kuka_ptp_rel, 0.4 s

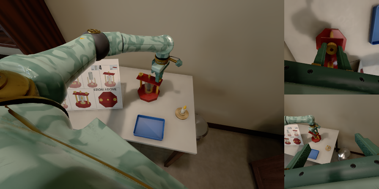R joints 86 67 -30 130 -106 92 -10, 374 -203 1448, 62 60 -50, 74 -67 11, 110. L joints 74 33 -89 64 107 -90 151, 551 266 970, 0 0 -100, -100 -4 0, 26. Torso joints 460. Base. Head 37 53. Camera 91 44 1488, 48 36 -80, 60 -80 0

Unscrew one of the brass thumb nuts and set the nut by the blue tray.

R: PTP_REL {A1 0.09, A2 -0.04, A3 0.00, A4 0.07, A5 -0.03, A6 0.07, A7 0.09}
L: PTP_REL {A1 1.01, A2 6.57, A3 0.13, A4 12.37, A5 0.40, A6 -2.58, A7 -2.54}
L: GRIP(0.0)
